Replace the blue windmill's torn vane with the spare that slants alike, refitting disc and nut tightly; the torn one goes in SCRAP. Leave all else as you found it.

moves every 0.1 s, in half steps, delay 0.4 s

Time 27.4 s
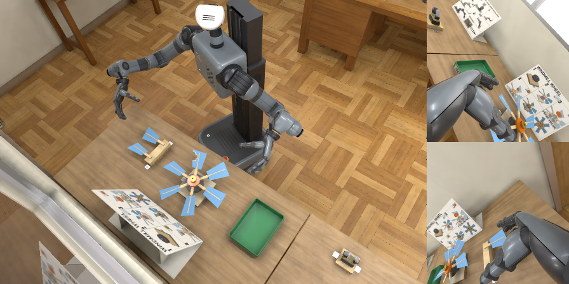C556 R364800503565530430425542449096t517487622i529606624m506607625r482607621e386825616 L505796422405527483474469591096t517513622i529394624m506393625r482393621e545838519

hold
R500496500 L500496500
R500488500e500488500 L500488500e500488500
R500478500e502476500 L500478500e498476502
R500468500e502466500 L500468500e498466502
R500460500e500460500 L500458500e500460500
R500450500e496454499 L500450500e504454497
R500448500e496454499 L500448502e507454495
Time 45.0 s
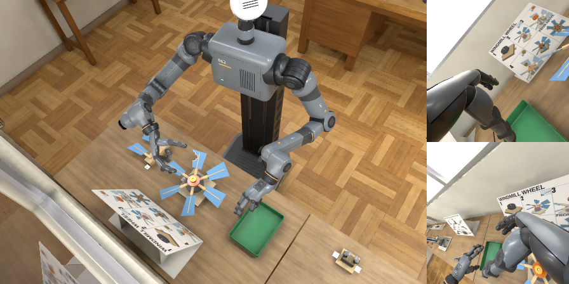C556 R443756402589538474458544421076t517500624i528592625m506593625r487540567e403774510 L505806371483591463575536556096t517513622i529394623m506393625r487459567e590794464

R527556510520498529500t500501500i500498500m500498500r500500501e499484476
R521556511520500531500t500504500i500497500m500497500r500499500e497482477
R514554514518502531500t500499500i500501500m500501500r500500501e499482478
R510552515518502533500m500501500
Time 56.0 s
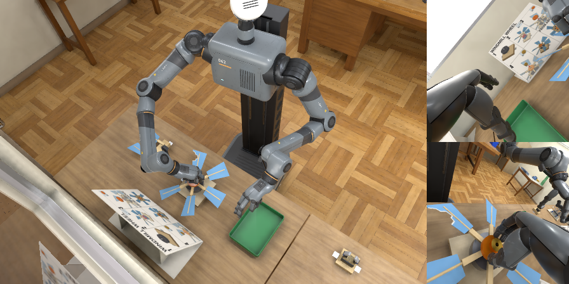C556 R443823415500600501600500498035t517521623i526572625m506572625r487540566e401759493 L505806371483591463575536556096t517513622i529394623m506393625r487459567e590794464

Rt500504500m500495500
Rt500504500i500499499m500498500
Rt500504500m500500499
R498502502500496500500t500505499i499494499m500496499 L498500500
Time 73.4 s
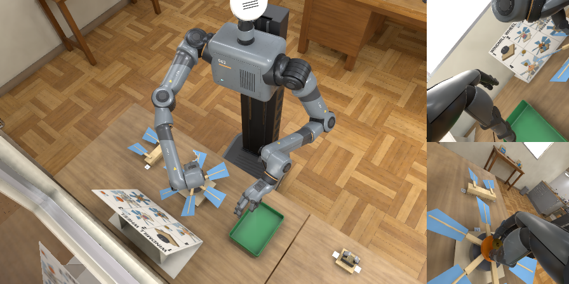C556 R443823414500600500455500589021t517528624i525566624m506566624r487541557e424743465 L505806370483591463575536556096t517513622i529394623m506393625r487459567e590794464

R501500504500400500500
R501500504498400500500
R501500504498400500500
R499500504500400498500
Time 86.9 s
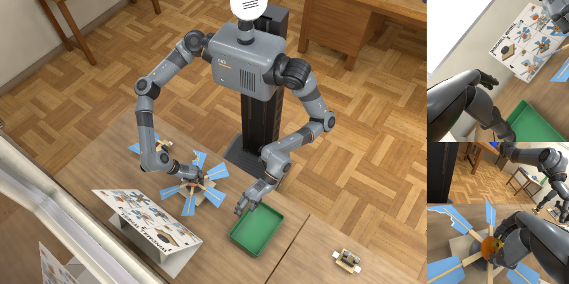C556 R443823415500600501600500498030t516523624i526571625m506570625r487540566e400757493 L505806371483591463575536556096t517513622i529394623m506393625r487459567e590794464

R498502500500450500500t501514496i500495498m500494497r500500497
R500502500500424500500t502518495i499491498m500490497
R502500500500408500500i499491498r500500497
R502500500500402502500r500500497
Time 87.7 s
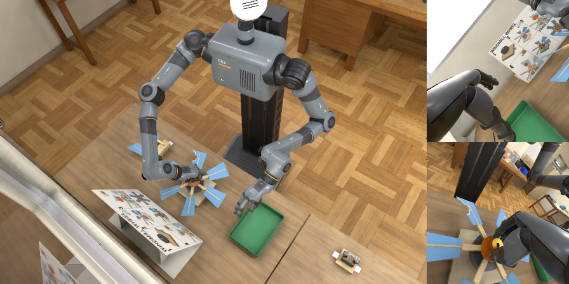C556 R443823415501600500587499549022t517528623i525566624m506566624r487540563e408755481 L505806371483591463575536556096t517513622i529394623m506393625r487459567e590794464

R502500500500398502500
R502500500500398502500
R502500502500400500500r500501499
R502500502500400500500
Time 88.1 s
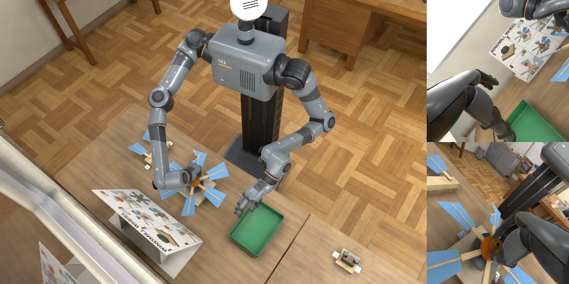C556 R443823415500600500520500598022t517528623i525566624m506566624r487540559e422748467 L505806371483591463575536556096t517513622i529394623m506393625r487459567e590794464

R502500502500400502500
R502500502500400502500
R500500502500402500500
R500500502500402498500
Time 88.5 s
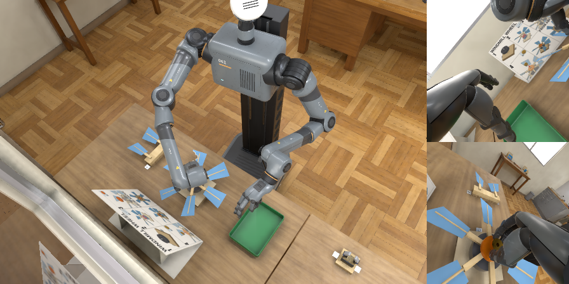C556 R443823414501600500446500584022t517528623i525566624m506566624r487541557e423740464 L505806371483591463575536556096t517513622i529394623m506393625r487459567e590794464

R500500502500400500500
R499500504500400500500
R499498504500402500500
R498498502500402498500
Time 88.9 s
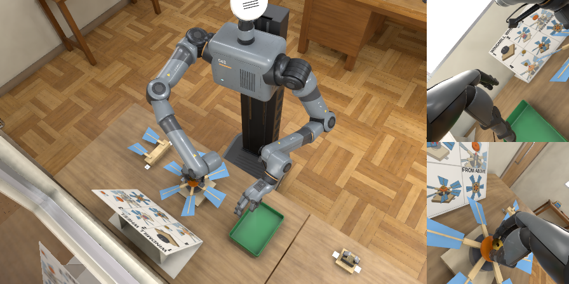C556 R444823414500600501403500524021t517528623i525566624m506566624r487542557e418730466 L505806371483591463575536556096t517513622i529394623m506393625r487459567e590794464

R498500502500400498500
R498498504498402498500
R498498502498402498500
R498500502500402498500
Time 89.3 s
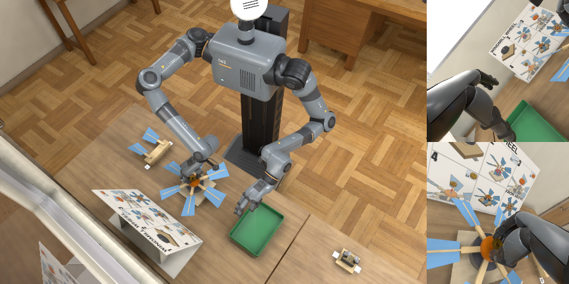C556 R444823415499600501413500450021t517528623i525566624m506566624r487542557e410719473 L505806371483591463575536556096t517513622i529394623m506393625r487459567e590794464

R498498502500402498500e495454522
R498498502498418498500
R498498500498438498500
R498496500500466498500
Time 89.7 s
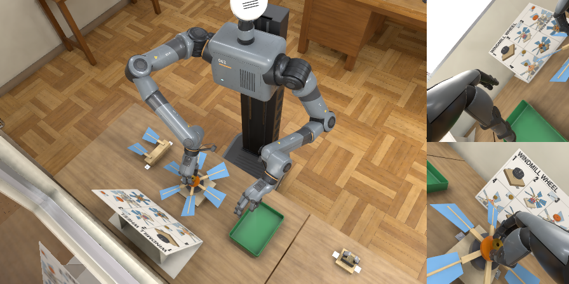C556 R444823415499600501472501404021t517528623i525566624m506566625r487542557e402711482 L505806371483591463575536556096t517513622i529394623m506393625r487459567e590794464

R498492500500490498500
R498490500
R498490500
R500494500
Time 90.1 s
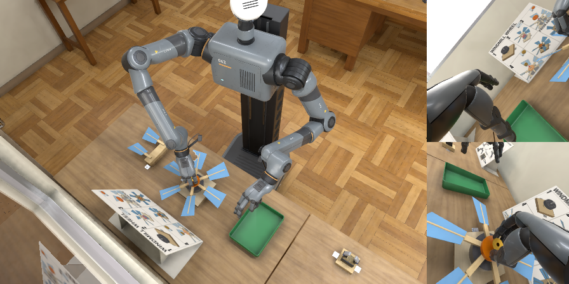C556 R443822415499600500528501404021t516528623i525566625m506566625r487542557e408702480 L505806371483591463575536556096t517513622i529394623m506393625r487459567e590794464

hold
hold
hold
R500494500
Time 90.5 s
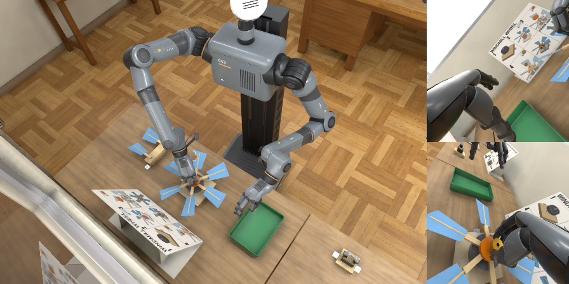C556 R443821415500600501529501404021t516528623i525566625m506566625r487542557e408700480 L505806371483591463575536556096t517513622i529394623m506393625r487459567e590794464

R500488500500502500500
R499482504500508500500
R496478512500516500500
R491478521500524500500
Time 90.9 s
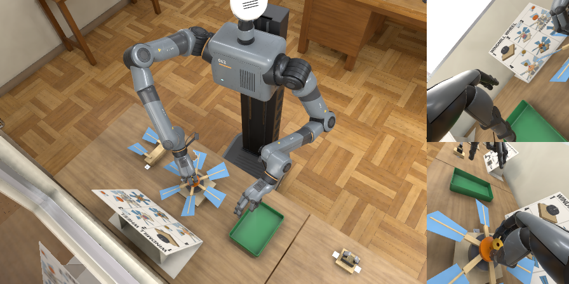C556 R443820415500600501529501404021t516528623i525566625m506566625r487542557e409700480 L505806371483591463575536556096t517513622i529394623m506393625r487459567e590794464

R488482533500530500500e462510546
R484488544500532500500e459514551
R481494550500534500500
R481498554500536500500
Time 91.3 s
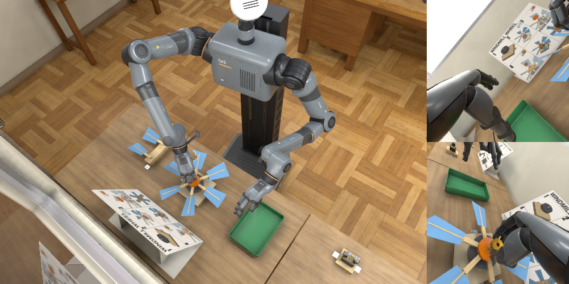C556 R442816418500600501517501402021t516528623i525566625m506566625r487542557e404699485 L505806371483591463575536556096t517513622i529394623m506393625r487459567e590794464

R481500556502536502500
R481502556502534502500
R481502556500534500500t501515496r500501499
R481500556500536500500
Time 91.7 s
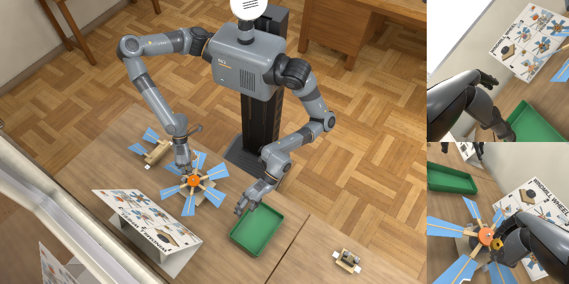C556 R438814428500600500491500400021t516528623i525566625m506566625r487542557e396703497 L505806371483591463575536556096t517513622i529394623m506393625r487459567e590794464

R481500556502536500500
R479500556502536500500
R481502556500536500500
R481502556500534502500
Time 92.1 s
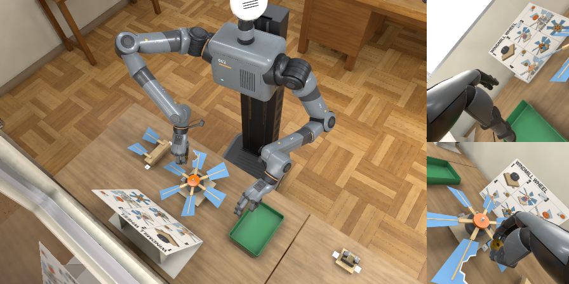C556 R434814441500600500465500406021t516528623i525566624m506566625r486543556e391706506 L505806371483591463575536556096t517513622i529394623m506393625r487459567e590794464

R481502554502534502500e496506518
R481504550502536500500e496506514
R484510546502536500500e495512507
R487522537502536500500t503516496e498524488
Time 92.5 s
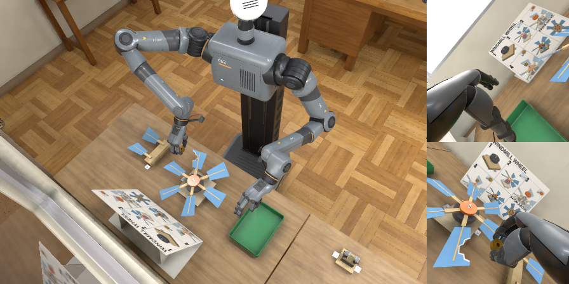C556 R429814453500600500441500419021t516528623i525566624m506566625r486543556e389708513 L505806371483591463575536556096t517513622i529394623m506393625r487459567e590794464

R491534523500536500500
R496544512500536500500
R499554506502534500500
R500558502502534500500
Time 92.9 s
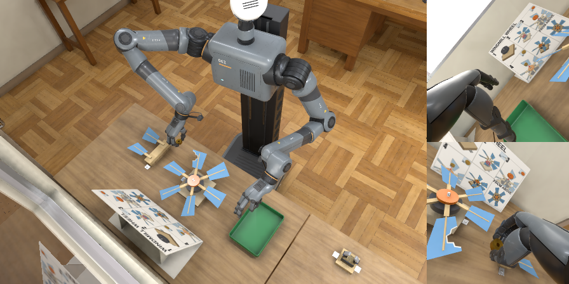C556 R426816462500600500423500436021t516528623i525566624m506566625r486543556e388709515 L505806371483591463575536556096t517513622i529394623m506393625r487459567e590794464

R500558500500534500500
R500554500500530502500
R500552500500524502500
R500544500500518500500
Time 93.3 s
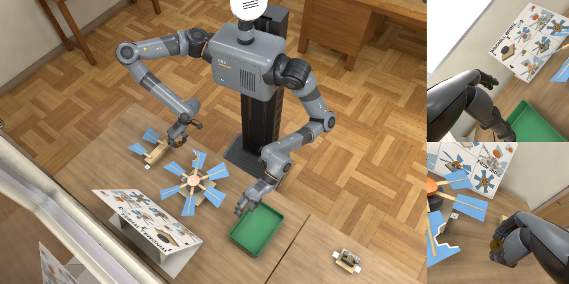C556 R425828465500600501407501462021t516528623i525566624m506566625r486543556e389722504 L505806371483591463575536556096t517513622i529394623m506393625r487459567e590794464

R500534500500512500500
R500522500
R500514500
R500506502
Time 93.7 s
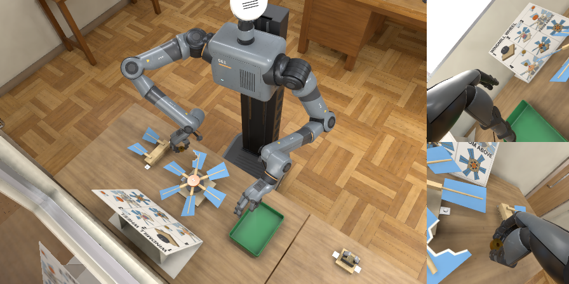C556 R425840465500600500402500481021t516528623i525566624m506566625r486543556e391734499 L505806371483591463575536556096t517513622i529394623m506393625r487459567e590794464

hold
hold
R500500500
hold
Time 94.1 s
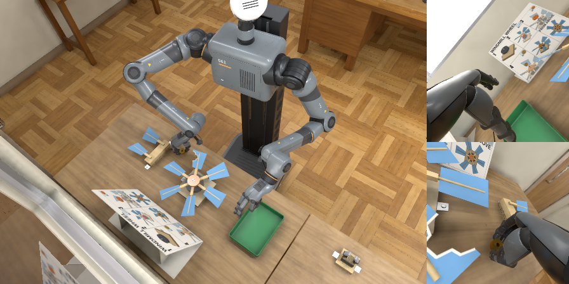C556 R425843465500600500401500483021t516528623i525566624m506566625r486543556e392737498 L505806371483591463575536556096t517513622i529394623m506393625r487459567e590794464

R500504500
R500506500
R500508500
R500508500
R500508500
R500508500
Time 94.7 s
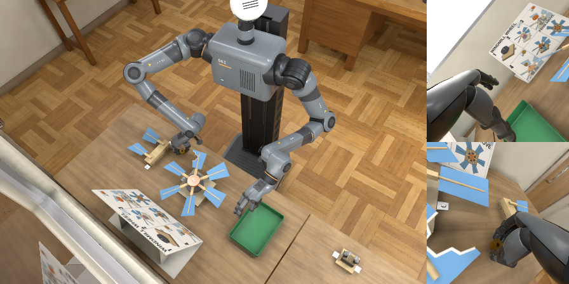C556 R425844465500600500401500483021t516528623i525566624m506566625r486543556e392737497 L505806371483591463575536556096t517513622i529394623m506393625r487459567e590794464

R502510500
R500498500
hold
hold
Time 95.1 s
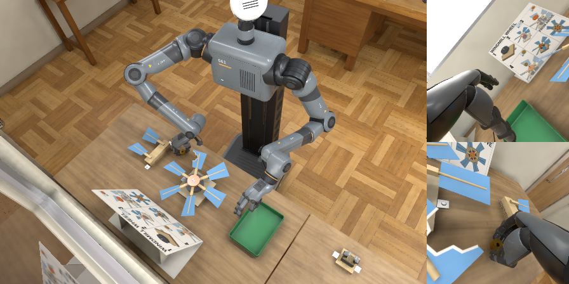C556 R425846465499600500401500483021t516528623i525566624m506566625r486543556e392738497 L505806371483591463575536556096t517513622i529394623m506393625r487459567e590794464

hold
hold
hold
R502500500t501510497i500495498m500495498 L491500507502502498500t500496501i500504501m500504500
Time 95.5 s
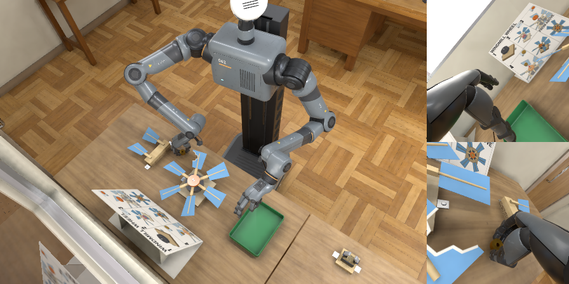C556 R425846464500600500401500483021t516528623i525566624m506566624r486543556e392738497 L505806371483591463575536556096t517513622i529394623m506393625r487459567e590794464

Rt500502500i500499500m500499500 L480502514t500490502i499509501m500510500
R500500502t500499500i500501500m500501500 L465504524504504497500t500490501i499511501m500512500
Rt500499500i500502500m500501500 L449506536507506493500t500488500i499512500m500512500
R500492500t500498500i500502500m500502500 L436506546509508491500t500491500i499507500m500507500
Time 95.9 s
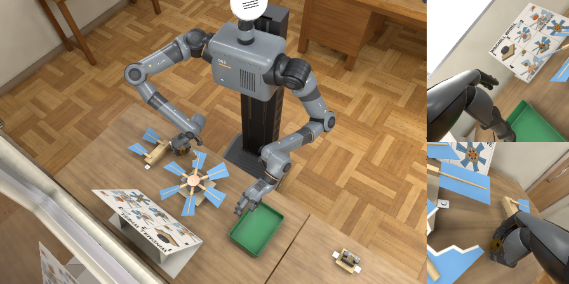C556 R425845465500600500401500483021t516528623i525566624m506566624r486543556e392738497 L505806371483591463575536556096t517513622i529394623m506393625r487459567e590794464

R500482500498502500500t500498500i500502500m500503500 L425508553511510491500t500487501i500506500m500506500r500500498
R500464500498506502500t500495500i500505500m500505500r500499503 L420510556513510492500t500496500i500501500m500502500r500500499
R500446502495510505500i500504500r500499505 L420510556513510492500t500495500i500502500m500502500
R498430502493516507500r500499505 L420510558513512492500t501482498i499509500m500509499r500500499
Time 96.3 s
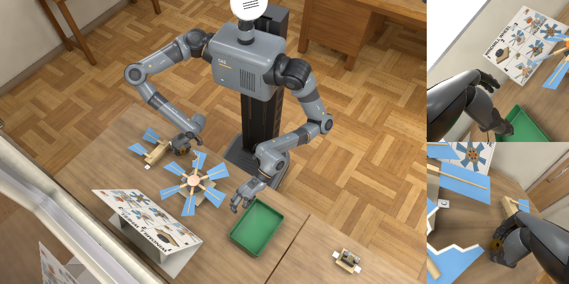C556 R425845465500600500401500483026t516526624i525568624m506568625r486543556e392738497 L496807377485594468578531554074t517499623i528409625m506408625r487459567e584797461

R494418503491520509500r500499506 L420508558513512492500t500502500i500502500m500502500r500500501
R481420506488524513500t501499500r500499505 L422508557513512492500
R466428510486526512500r500499504 L420510556513510492500
R446440515484526512500 L420510556513510494500m500499500
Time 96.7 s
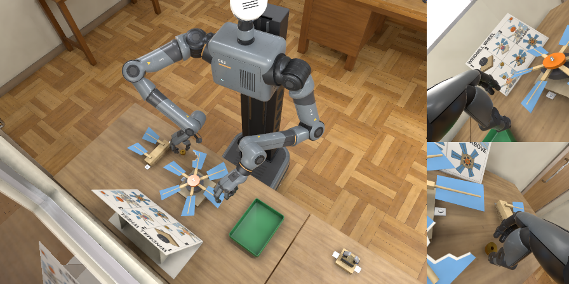C556 R425836465497600497401497489035t516521624i526573625m506573625r487542560e391732499 L479810390490597478584520551062t517490624i527413625m506412625r487459566e573799455

R429452519482528512500 L420510556513512494500
R419460522483528510500r500500501 L429514551513512494500
R416466524483526510500 L440520543511508495500e463490475
R425470519485522508500 L458524531508506497500e479490475
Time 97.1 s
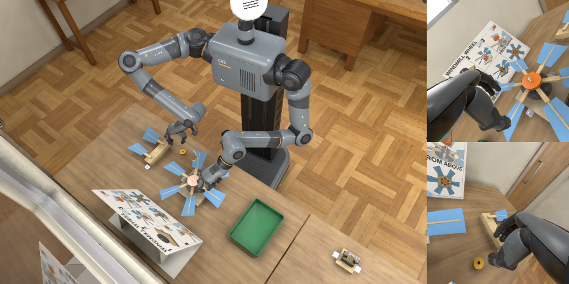C556 R419819466488599489401489508036t517520624i526573625m506573625r487540566e388723507 L461812402495599489589510545063t517493624i527414625m506413625r487459567e558800451

R438476514487518506500 L473522519506506499500
R456482511491512505500 L487518510
R473488509496508503500 L496514503502500500500
R487494504498504502500
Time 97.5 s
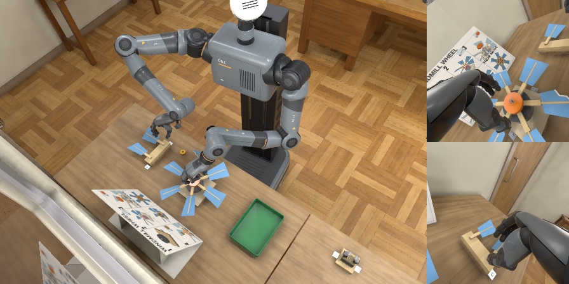C556 R401810471477595479406484529036t517520624i526573625m506573625r487540567e386716523 L446816413499600497592502539064t517493624i527414625m506413625r487459567e549799446

R496498499498502502500 L502502498500500500500
L502500498
hold
hold
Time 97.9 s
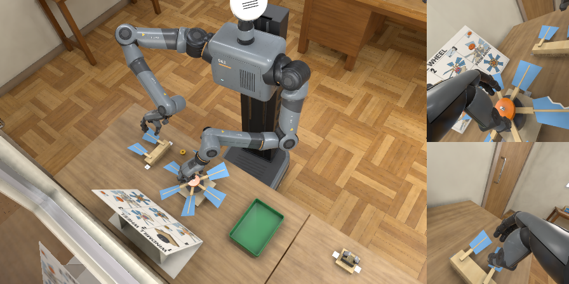C556 R392807473473593476409483538036t517520624i526573625m506573625r487540567e386714530 L444820415500600500593500537064t517493624i527414625m506413625r487459567e548799447

Rt500497501i501505502m500496498
Rt499487501i501516502m500483487
Rt500476500i503525500m500474470
Rt500472498i502525498m500477462
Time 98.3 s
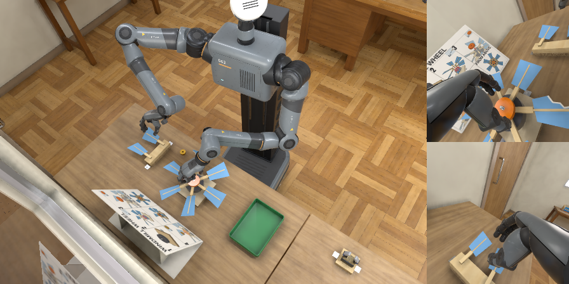C556 R392807472472593475409483539036t517520624i526573625m506573625r487540567e386714529 L444820415500600500593500537064t517493624i527414625m506413625r487459567e548799447

Rt501480497i502516497m500489469
hold
Rt500497499m500499494
Rm500500495
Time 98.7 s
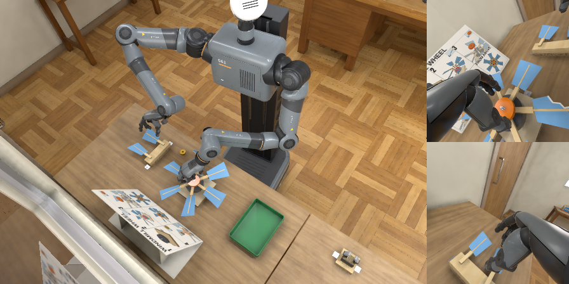C556 R392807472472593475409483539059t517497624i528598625m506546594r487540567e386714529 L444820415500600500593500537064t517493624i527414625m506413625r487459567e548799447

hold
hold
hold
L500504498
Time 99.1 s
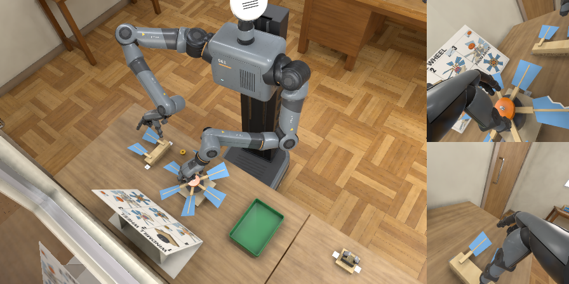C556 R392807472472593475409483539071t517487622i529605624m506543577r487540567e386714529 L444820415500600500593500537064t517493624i527414625m506413625r487459567e548799447

L501506496
L502508496
L502510496
L503510494
L501508494
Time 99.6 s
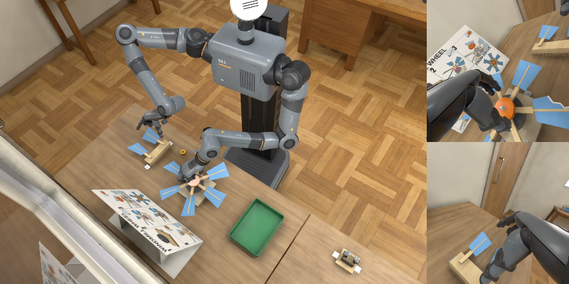C556 R392807472472593475409483539071t517487622i529605624m506544575r487540567e386714529 L444820415500600500593500537064t517493624i527414625m506413625r487459567e548799447

L500508498
L500508500
L500510500
L500510500
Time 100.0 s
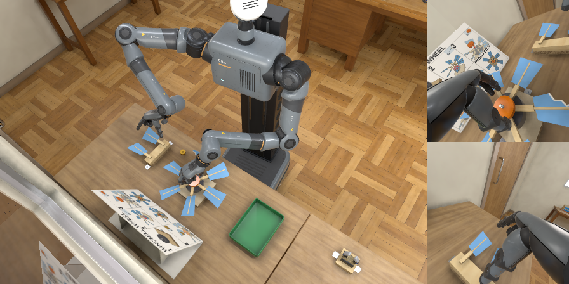C556 R392807472472593475409483539071t517487622i529605624m506544575r487540567e386714529 L444822414500600500593500537064t517493624i527414625m506413625r487459567e549799447

L500510500
L500510500
L500510500
L500510500
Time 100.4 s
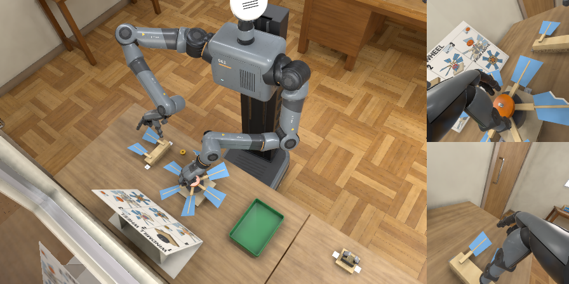C556 R392807472472593475409483539071t517487622i529605624m506544575r487540567e386714529 L444824413500600500593500537064t517493624i527414625m506413625r487459567e549799447

L502510500
L502508502
L500500500
L500500500
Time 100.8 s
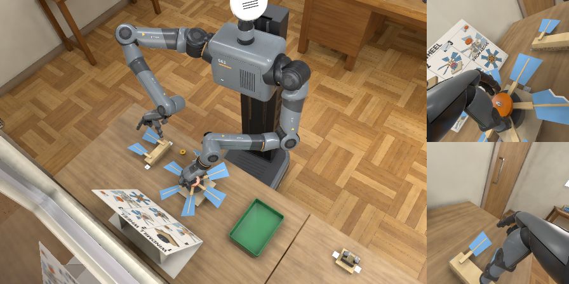C556 R392807472472593475409483539071t517487622i529605624m506544575r487540567e386714529 L444827413500600500593500537064t517493624i527414625m506413625r487459567e550799447

hold
hold
Lt500499500
hold
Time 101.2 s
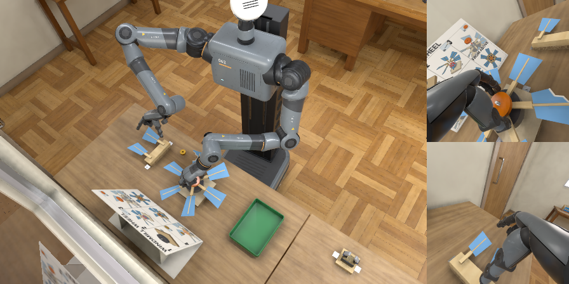C556 R392807472472593475409483539071t517487622i529605624m506544575r487540567e386714529 L444827413500600500593500537064t517493624i527414625m506413624r487459567e549799447

Rt500504501i499491501 Lt500496500i500504500m500504500
Rt500510502i499486502 Lm500505500
Rt500510502i499486501 Lt500495500i500504500m500505500
Rt500512501i499488500 Lt500496500i500505500m500505500
Rt500511500i499490500 Lt500496500i500505500m500505500
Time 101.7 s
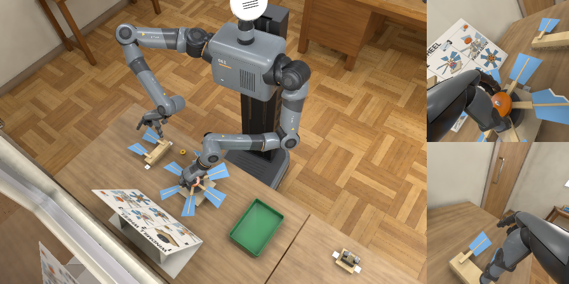C556 R392807472472593475409483539069t517488622i529602624m506544575r487540567e386714529 L444827413500600500593500537062t517493624i527415625m506414624r487459567e550799447

Rt500510500i499490500 Lt500496500i500505500m500505500
Rt500509500i499489500 Lt500499500i500501500m500501500
Rt500510500i499489500 Lt500494500i500502500m500502500r500500499
Rt500509500i499488500 Lt500489499i500504499m500503499r500500497
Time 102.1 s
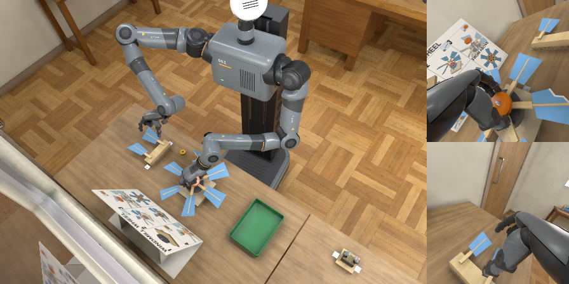C556 R392807472472593475409483539048t517501624i527586625m506544575r487540567e386714529 L444827413500600500593500537053t517489624i527420625m506420625r487459567e550799447

Rt500508500i500494500 Lt501487499i500505499m500505499
Rt500508500i500495500 L500500500t501487499i500506500m500506499r500500497
Rt500510500 L500496500t501487499i499507500m500507499r500500497
Rt500502499i500495499 L500488500r500500497
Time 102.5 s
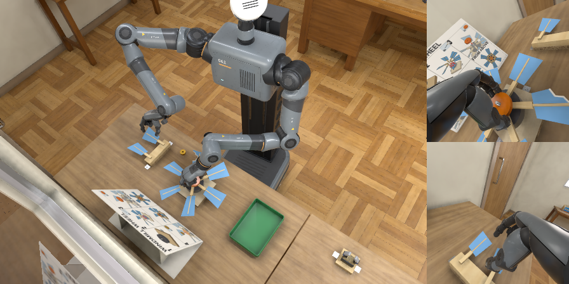C556 R392807472472593475409483539026t517514624i526571625m506544575r487540567e386714529 L444827413500600500593500537051t517488624i526422625m506421625r487459566e550799447

Rt500501499i500500499 L500478500r500500497
Rt500503500i500501500 L504470499500502500500
L512464498500506500500r500499497
L525462493500510500500
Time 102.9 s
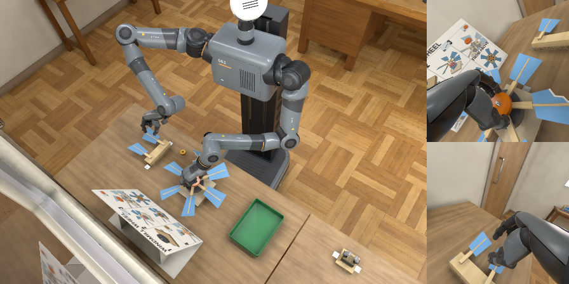C556 R392807472472593475409483539014t517524624i525565625m506544575r487540567e386714529 L444826413500600500593500537050t517488624i526422625m506421625r487459562e549799447

L546466488500514500500
L567474484500516500500r500499498
L583486478500518500500
L594496474500520498500
